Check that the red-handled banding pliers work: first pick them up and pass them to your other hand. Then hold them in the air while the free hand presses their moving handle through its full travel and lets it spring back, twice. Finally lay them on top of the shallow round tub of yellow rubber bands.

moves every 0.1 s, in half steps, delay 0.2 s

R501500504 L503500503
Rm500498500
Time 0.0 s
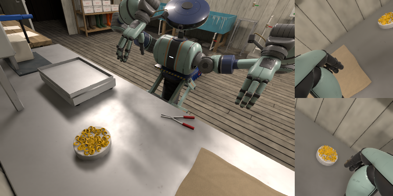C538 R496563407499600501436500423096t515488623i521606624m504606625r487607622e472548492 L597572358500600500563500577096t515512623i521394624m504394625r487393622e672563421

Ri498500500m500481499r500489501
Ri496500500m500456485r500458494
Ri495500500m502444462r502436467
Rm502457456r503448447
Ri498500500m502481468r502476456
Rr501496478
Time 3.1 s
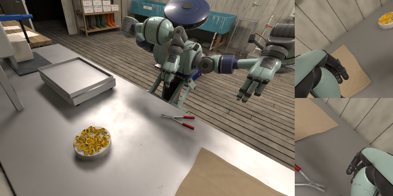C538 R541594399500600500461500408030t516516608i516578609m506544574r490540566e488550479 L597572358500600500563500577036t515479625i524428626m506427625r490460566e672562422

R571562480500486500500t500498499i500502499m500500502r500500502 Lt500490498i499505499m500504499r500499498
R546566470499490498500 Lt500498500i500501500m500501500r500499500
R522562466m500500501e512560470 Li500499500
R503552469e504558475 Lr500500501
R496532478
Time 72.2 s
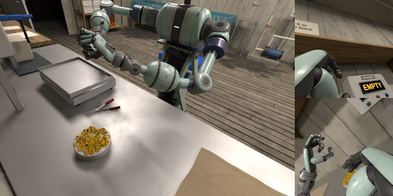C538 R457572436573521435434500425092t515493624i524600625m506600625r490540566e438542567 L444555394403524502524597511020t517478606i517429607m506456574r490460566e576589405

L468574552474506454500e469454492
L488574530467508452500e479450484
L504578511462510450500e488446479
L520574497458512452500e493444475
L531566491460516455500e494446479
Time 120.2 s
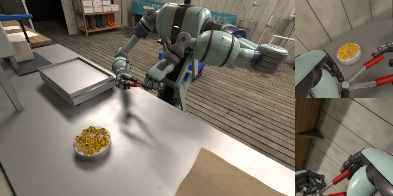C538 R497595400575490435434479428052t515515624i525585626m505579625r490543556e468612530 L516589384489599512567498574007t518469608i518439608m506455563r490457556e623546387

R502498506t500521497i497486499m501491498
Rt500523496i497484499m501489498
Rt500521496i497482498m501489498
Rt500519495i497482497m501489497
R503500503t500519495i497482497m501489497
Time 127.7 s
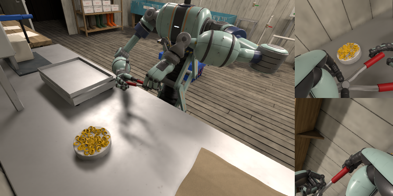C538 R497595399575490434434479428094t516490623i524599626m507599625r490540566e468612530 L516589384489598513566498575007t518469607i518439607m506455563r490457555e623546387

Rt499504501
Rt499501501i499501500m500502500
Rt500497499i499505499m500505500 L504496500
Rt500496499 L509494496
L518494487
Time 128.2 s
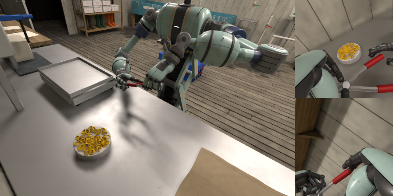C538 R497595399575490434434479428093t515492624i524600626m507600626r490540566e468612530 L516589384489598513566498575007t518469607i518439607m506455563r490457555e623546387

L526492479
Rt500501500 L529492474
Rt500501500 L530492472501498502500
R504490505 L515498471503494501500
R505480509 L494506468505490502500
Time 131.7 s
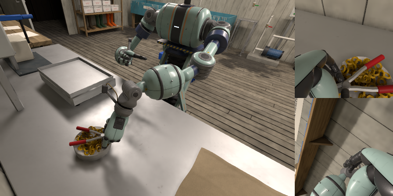C538 R499571415575490434434479428096t515490623i523605625m507604625r490540566e472617539 L474622343456585528499468595007t518469607i518439607m506455563r490457555e569563399

L508502510
L508498510
hold
L508494510500500500500
hold
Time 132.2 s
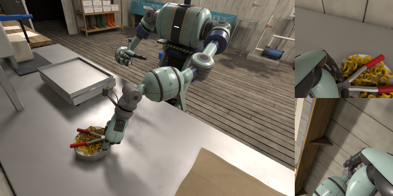C538 R499571415575490434434479428096t515490623i523605625m507604625r490540566e472617539 L474624344456585528499469595007t518469607i518439607m506455563r490457555e569564399

hold
L510498509
L510502509
hold
Lt500489493
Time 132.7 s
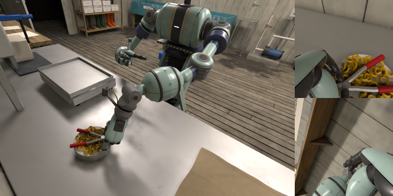C538 R499571415575490434434479428096t515490623i523605625m507604625r490540566e472617539 L474624343456585528499468595007t518469607i518439607m506455563r490457555e568564399

hold
hold
Lt500494497i501504498
Lt501500500i500500501
Lt500501500i500499500
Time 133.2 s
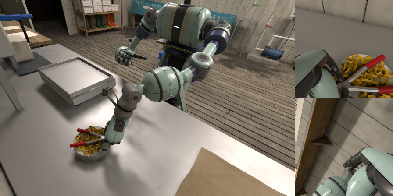C538 R499571416575490434434479428096t515490623i523605625m507604625r490540566e472617539 L474624343456585527499469595007t518469607i518439607m506455563r490457555e568564400

Lt500501500
Lt500501500i500498500
Lt500502499i499497500
L511500511t500505500i499493501m500500501r500500501
Lt499508501i498487501m500501505r500502505
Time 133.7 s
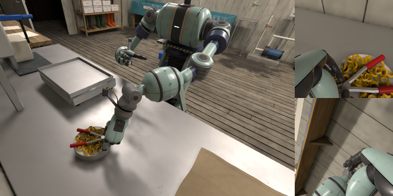C538 R499571416575490434434479428096t515490623i523605625m507604625r490540566e472617539 L474624343456585527499469595008t518470608i518439607m506455563r490457555e568564400

Lt499506500i498486501m500502507r500501505
L512502508502500499500t499503499i498487501m500502508r500501505
Li498490501m500500506r500501505
Lm500499504r500501505
Lm500499503r500501504
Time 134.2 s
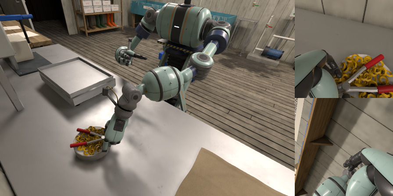C538 R499571416575490434434479428096t515490623i523605625m507604625r490540566e472617539 L474624344456585527499469595020t517478607i517428606m506457571r490458561e568564399

L511502507i499495502
Li499496502
L512502508i499497502
L512500510
Li499498502
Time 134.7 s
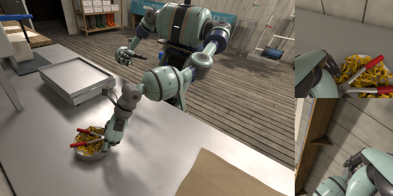C538 R499571416575490434434479428096t515490623i523605625m507604625r490540566e472617539 L474624343456586527499469595022t517478607i516426607m506456574r490460566e567564400

Li499499502
L512500508i499500502
L511498511
L511498511i499500501
L511496511
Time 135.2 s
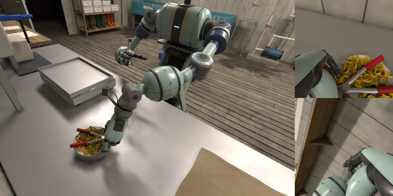C538 R499571416575490434434479428096t515490623i523605625m507604625r490540566e472617539 L474624343456585528499469595022t517478607i516426608m506456574r490460566e568564400

L511490511i500501500
L511480511
L508470510i500502499
L515462511
L529454519i500501499e513484489
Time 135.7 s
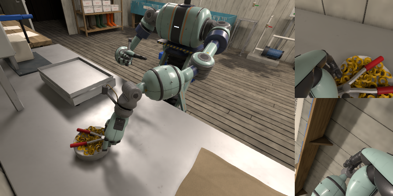C538 R499571415575490434434479428096t515490623i523605625m507604625r490540566e472618539 L474622343456585528499468595021t517478607i516427609m506456574r490460566e569563399

L545446524e543478478
L558442530e557478475
R505498502 L566438533
L567438537500500500500
L560442535
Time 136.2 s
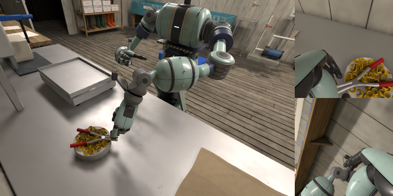C538 R499571415575490434434479428096t515490623i523605625m507604625r490540566e472618539 L483609348456585527499469595021t517478607i517428608m506456574r490460566e583558392

L549454529
L535470519
L516486509
hold
hold
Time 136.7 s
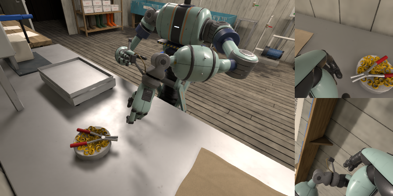C538 R499571415575490434434479428096t515490623i523605625m507604625r490540566e472618539 L496598354455585527498469595021t517478607i517428608m506456574r490460566e600553387

hold
hold
hold
hold
hold
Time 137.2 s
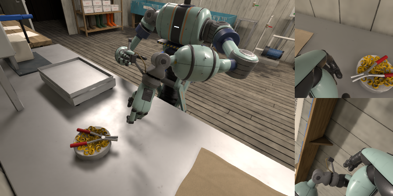C538 R499571415575490434434479428096t515490623i523605625m507604625r490540566e472618539 L496598354456585528499469595021t517478607i517428608m506456574r490460566e600553387

hold
hold
hold
hold
hold
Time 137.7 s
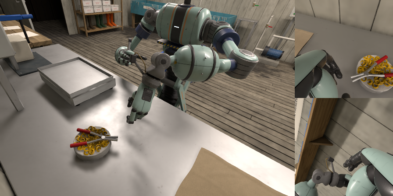C538 R499571415575490434434479428096t515490623i523605625m507604625r490540566e472618539 L496598354456585528499469595021t517478607i517428608m506456574r490460566e600553387

done
